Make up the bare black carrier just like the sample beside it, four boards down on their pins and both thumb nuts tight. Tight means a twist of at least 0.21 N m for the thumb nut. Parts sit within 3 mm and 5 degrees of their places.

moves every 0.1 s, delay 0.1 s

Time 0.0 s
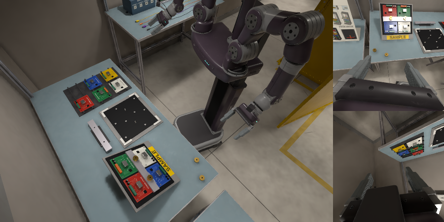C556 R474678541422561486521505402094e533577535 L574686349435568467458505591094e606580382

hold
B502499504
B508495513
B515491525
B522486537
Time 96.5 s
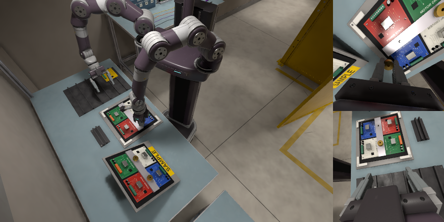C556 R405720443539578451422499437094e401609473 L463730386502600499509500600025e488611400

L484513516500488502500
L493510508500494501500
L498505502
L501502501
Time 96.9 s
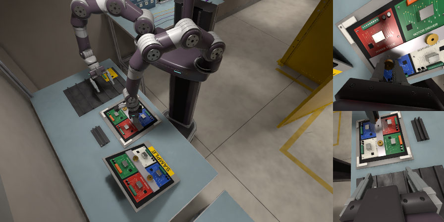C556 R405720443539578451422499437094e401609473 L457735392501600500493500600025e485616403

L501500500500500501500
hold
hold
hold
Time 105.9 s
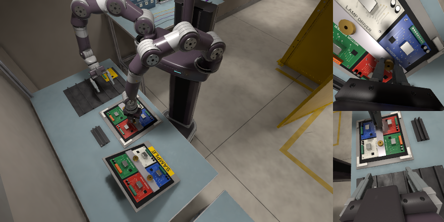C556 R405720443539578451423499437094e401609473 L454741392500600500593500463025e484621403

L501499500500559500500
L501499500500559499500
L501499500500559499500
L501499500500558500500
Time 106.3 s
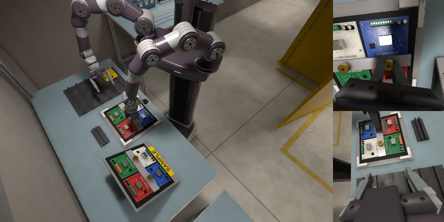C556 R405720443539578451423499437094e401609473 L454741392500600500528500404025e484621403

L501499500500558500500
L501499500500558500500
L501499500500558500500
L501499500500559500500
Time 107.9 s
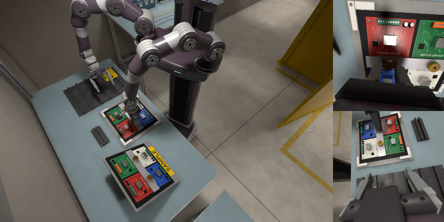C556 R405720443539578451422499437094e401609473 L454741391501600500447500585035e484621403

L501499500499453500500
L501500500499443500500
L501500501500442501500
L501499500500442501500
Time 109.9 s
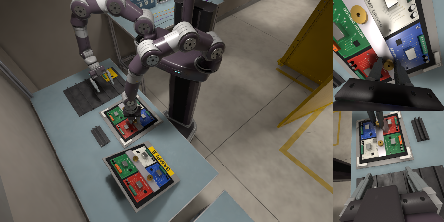C556 R405720443539578451423499437094e401609473 L454741391501600500597500525035e484622403

L501499500499442500500
L501499500499441501500
L501499501499442501500
L501499501500442500500
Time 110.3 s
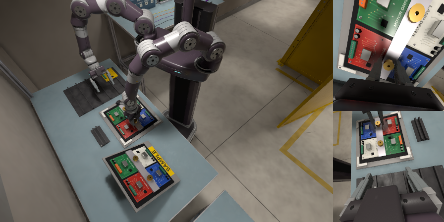C556 R405720443539578451423499437094e401609473 L454741391500600499541500591035e484621403

L501499500500446500480
L501499500500467501500
L501499500499488501500
hold
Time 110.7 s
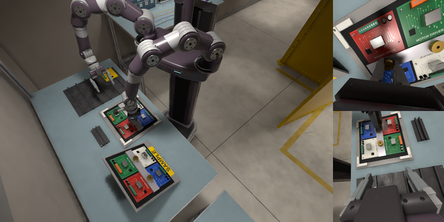C556 R405720443539578451423499437094e401609473 L454741392500600500490500599026e484622403

hold
hold
L502499500500525500500
L502499500500550499500
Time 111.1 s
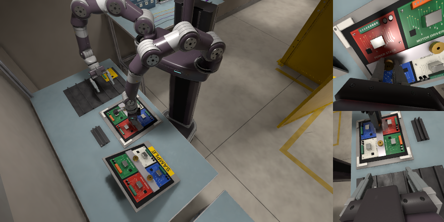C556 R405720443539578451422499437094e401609473 L454741391500600499495501600025e484621403

L502499500500558499500
L502499500501559500500
L502499500501558500500
L501499500500558499500
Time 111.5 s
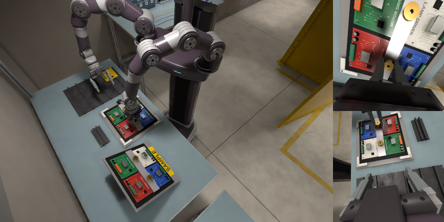C556 R405720443539578451422499437094e401609473 L454741392500600500574500568025e484621403

L501499500500559499500
L501499500501558499500
L501499500501558499500
L501499500500559499500
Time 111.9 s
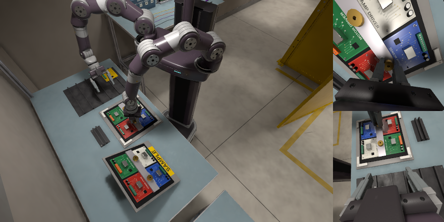C556 R405720443539578451423499437094e401609473 L454741392500600500599500485025e484621403

L501499500500559500500
L501499500500558499500
L500499500500558499500
L500499500500558500500
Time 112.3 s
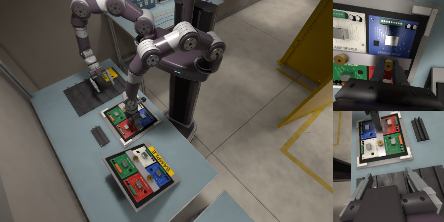C556 R405720443539578451423499437094e401609473 L454741392500600500539500408025e484621403

L500499500500558500500
L500499500500558500500
L500499500500559500500
L500499500500558500500
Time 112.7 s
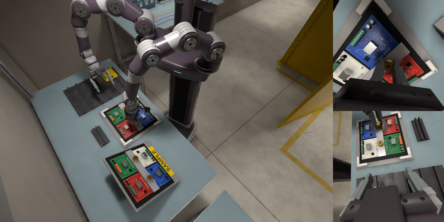C556 R405720443539578451423499437094e401609473 L454741391500600500463500407025e484621403

L500499500500558500500
L500499501500558499500
L501499501500558499500
L501499501501559500500
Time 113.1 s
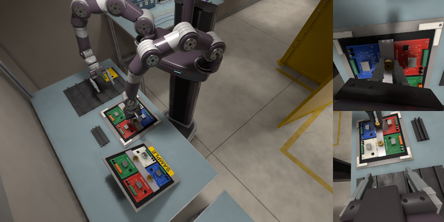C556 R405720443539578451422499437094e401609473 L454741391501600499404500471025e484622403

L501499501501558500500
L501499501500558499500
L501499501500559499500
L502499500501555499510
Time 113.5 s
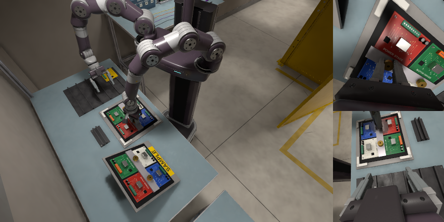C556 R405720443539578451422499437094e401609473 L454741391500600499417501556025e484621403

L502499500500534500500
L501499500500511500500
hold
L502499500500495500500
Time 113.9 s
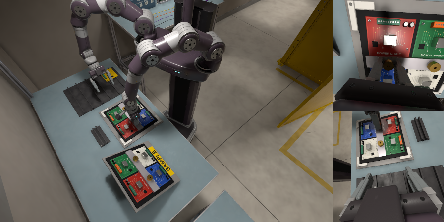C556 R405720443539578451422499437094e401609473 L454741391500600500448501585035e484621403

L502499500500475500500
L501499501500453500500
L501499501499443500500
L501499500499441500500
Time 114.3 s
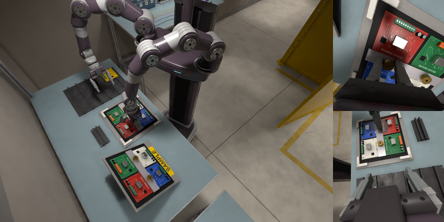C556 R405720443539578451423499437094e401609473 L454741392501600500414501551035e484622403

L501499500500441501500
L502500500500442501500
L502500500500442500500
L501499501500442500500
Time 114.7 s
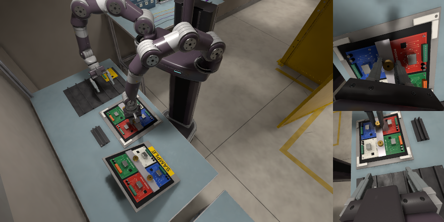C556 R405720443539578451423499437094e401609473 L454741391500600500411500454035e484622403

L501499501500442500500
L502499500500442500500
L502499500499442500500
L501499500499442500500
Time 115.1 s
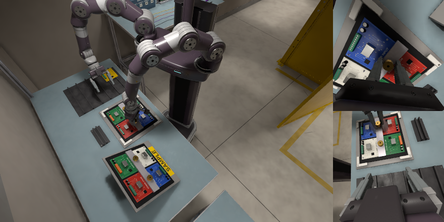C556 R405720443539578451423499437094e401609473 L454741391500600500470500405035e484622403

L501499501500442500500
L501499501500441501500
L501499500500442501500
L501499500500442500500
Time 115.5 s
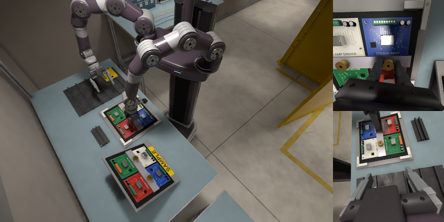C556 R405720443539578451423499437094e401609473 L454741391500600500565499424035e484622403

L501499500500442500500
L501499501500442501500
L501499500499441501500
L502499500499442500500
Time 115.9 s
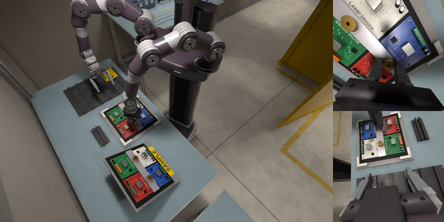C556 R405720443539578451423499437094e401609473 L454741391500600500600500491035e484622403

Re501501500 L502499501500442500500e497499499
L501499501500442501500
L501500500499441501500
L502500500500441500500
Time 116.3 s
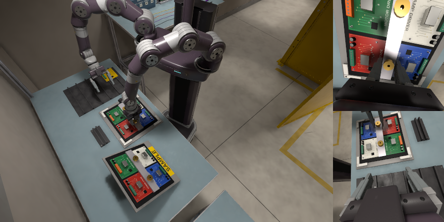C556 R405720443539578451423499437094e402609473 L454741391500600500569500572035e483621403

L502499501500442500500
L501499500499445500480
L501499500499466501500
L501499500500489501500
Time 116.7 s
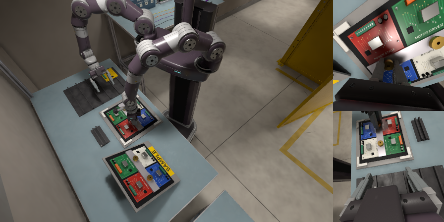C556 R405720443539578451423499437094e402609473 L454741392501600500494500600026e483622403

hold
hold
hold
L501499500500525500500
L501499500500550500500
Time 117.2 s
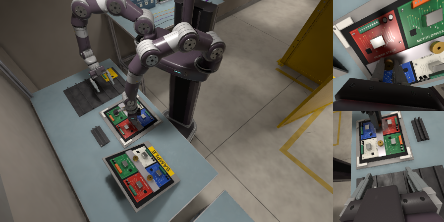C556 R405720443539578451423499437094e402609473 L454741392500600500489500599025e484621403

L501499500500558500500
L501499500500558500500
L501499500500558499500
L501499500500559499500
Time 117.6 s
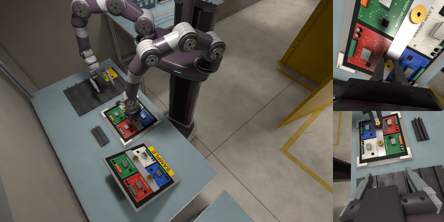C556 R405720443539578451423499437094e402609473 L454741392500600499566500575025e484621403

L501499500501558500500
L501499500501558499500
L501499500500558499500
L501499500500559499500
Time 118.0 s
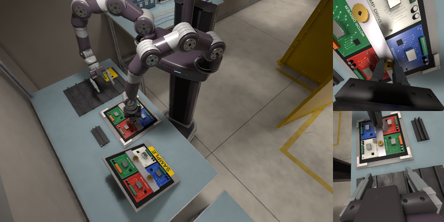C556 R405720443539578451423499437094e402609473 L454741392500600500600500496025e484621403

L501499500500559499500
L501499500500558499500
L501499500500558499500
L501499500500559499500
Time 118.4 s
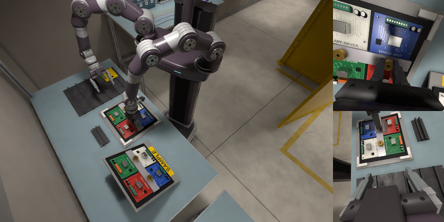C556 R405720443539578451423499437094e402609473 L454741392500600500559500419025e484621403

L501499500500559499500
L501499500500558500500
L501499500500558500500
L501499500500558500500
